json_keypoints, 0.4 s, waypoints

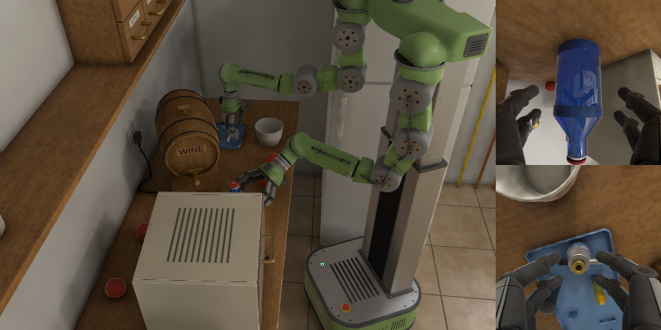R 454 -446 76, 0 0 -100, 65 76 0, 47, tips 18 -31 146, 18 31 146, -18 31 147, -18 -31 147. L 534 27 112, 83 23 -50, -26 97 1, 106, tips 18 61 147, 18 -61 147, -18 -61 147, -18 60 146. Base. Camera 849 1197 1286, -20 -74 -65, -95 30 -4
{"right": {"points": [454.8, -446.3, 195.6, 432.5, -471.0, 75.5, 476.1, -420.5, 75.6], "thumb": [18.0, -31.4, 146.4], "index": [18.4, 31.3, 146.3], "middle": [-18.4, 30.6, 146.6], "ring": [-18.4, -30.8, 146.7]}, "left": {"points": [433.7, -0.4, 172.8, 517.4, 87.8, 112.9, 550.0, -33.9, 111.9], "thumb": [18.4, 61.0, 146.6], "index": [18.4, -60.9, 146.6], "middle": [-18.4, -60.9, 146.6], "ring": [-18.4, 60.4, 146.5]}, "base": [0.0, 0.0, 0.000]}

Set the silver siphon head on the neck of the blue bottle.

{"right": {"points": [455.0, -445.8, 155.1, 432.7, -470.7, 35.1, 476.7, -419.9, 35.2], "thumb": [18.0, -31.6, 146.4], "index": [18.4, 31.4, 146.2], "middle": [-18.4, 30.9, 146.7], "ring": [-18.4, -31.1, 146.8]}, "left": {"points": [479.8, 13.7, 144.3, 563.6, 101.2, 83.8, 596.1, -20.3, 83.7], "thumb": [18.4, 61.2, 146.6], "index": [18.4, -60.7, 146.4], "middle": [-18.4, -60.7, 146.4], "ring": [-18.4, 60.7, 146.4]}, "base": [0.2, 0.0, 0.000]}
